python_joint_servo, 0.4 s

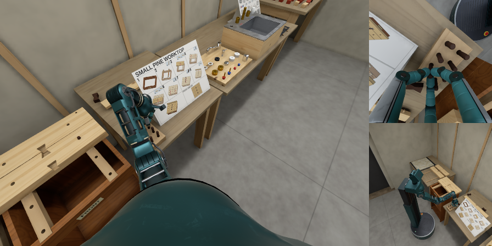R joints -25 36 89 -38 -104 -130, 552 152 87, 0 0 -100, -75 66 0, 5, tips 0 -10 151, 8 5 152, -11 6 152. Torso joints 633. Base. Camera 103 -4 698, 58 -3 -82, -6 -100 0
arm.servo_j([-0.442, 0.633, 1.562, -0.655, -1.814, -2.260])
arm.gripper.move(0.005)
arm.move_thumb(0.000, -0.010, 0.151)
arm.move_index(0.008, 0.005, 0.152)
arm.move_middle(-0.011, 0.006, 0.152)
torso.move(0.633)
base.move(0.000, 0.000, 0.000)

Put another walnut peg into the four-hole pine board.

arm.servo_j([-0.423, 0.729, 1.632, -0.667, -1.913, -2.408])
arm.gripper.move(0.021)
arm.move_thumb(0.000, 0.013, 0.136)
arm.move_index(-0.020, -0.011, 0.128)
arm.move_middle(0.018, -0.010, 0.128)
